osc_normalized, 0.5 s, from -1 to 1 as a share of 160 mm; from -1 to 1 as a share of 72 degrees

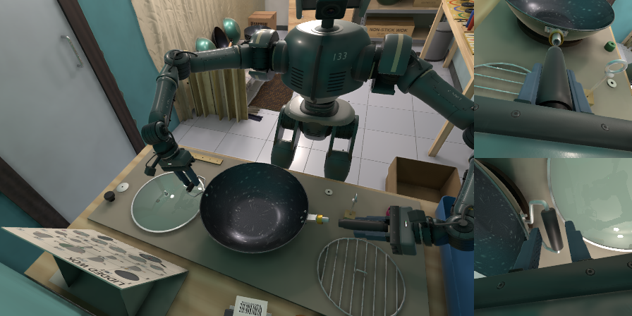R 530 -311 113, 0 34 -94, 1 -94 -34, 34. L 520 213 113, 1 -91 -41, -100 -1 1, 31. Base. Camera 954 110 748, -63 -35 -69, -39 91 -10

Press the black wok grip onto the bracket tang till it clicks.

[0.000, 0.009, -0.026, 0.000, 0.000, 0.000, 0.38, 0.000, 0.000, 0.000, 0.000, 0.000, 0.000, 1.00, 0.000, 0.000, 0.000]
